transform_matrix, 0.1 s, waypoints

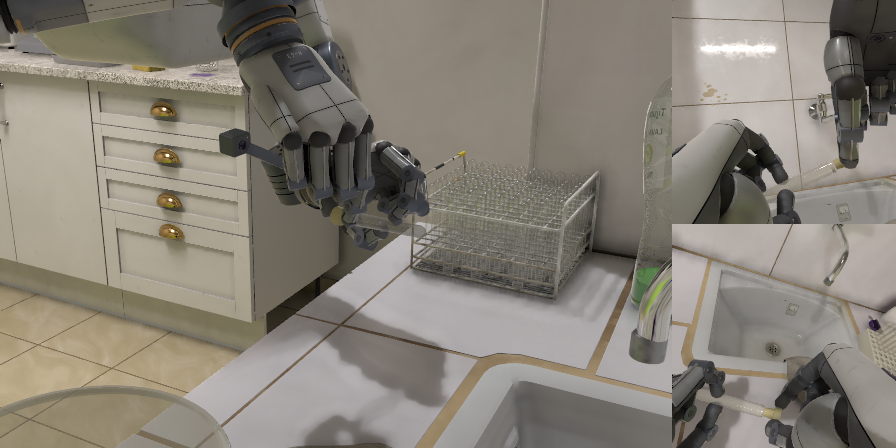R 413 -250 159, 2 16 -99, 90 -44 -5, 3, tips 15 33 124, 16 60 125, 7 44 67, -10 42 60, -21 40 54. L 442 -195 125, 62 -64 -45, -65 -11 -75, 1, tips 17 -34 106, 19 -55 108, 6 -45 62, -11 -43 56, -22 -41 51. Camera 699 -798 358, -44 84 -33, 88 47 1
right matrix: 0.444 0.896 0.024 0.413 0.882 -0.441 0.163 -0.250 0.156 -0.051 -0.986 0.159; gripper: 0.003; thumb: 0.015 0.033 0.124; index: 0.016 0.060 0.125; middle: 0.007 0.044 0.067; ring: -0.010 0.042 0.060; little: -0.021 0.040 0.054
left matrix: -0.434 -0.651 0.623 0.442 -0.758 -0.109 -0.643 -0.195 0.486 -0.751 -0.446 0.125; gripper: 0.001; thumb: 0.017 -0.034 0.106; index: 0.019 -0.055 0.108; middle: 0.006 -0.045 0.062; ring: -0.011 -0.043 0.056; little: -0.022 -0.041 0.051

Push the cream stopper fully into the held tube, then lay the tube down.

right matrix: 0.443 0.896 0.018 0.412 0.883 -0.440 0.166 -0.248 0.157 -0.058 -0.986 0.157; gripper: 0.000; thumb: 0.015 0.038 0.123; index: 0.016 0.055 0.124; ring: -0.010 0.042 0.059; little: -0.021 0.041 0.053
left matrix: -0.432 -0.654 0.621 0.443 -0.762 -0.103 -0.639 -0.195 0.482 -0.749 -0.454 0.125; gripper: 0.000; thumb: 0.018 -0.039 0.104; index: 0.020 -0.050 0.106; middle: 0.007 -0.044 0.063; ring: -0.010 -0.042 0.056; little: -0.021 -0.040 0.052
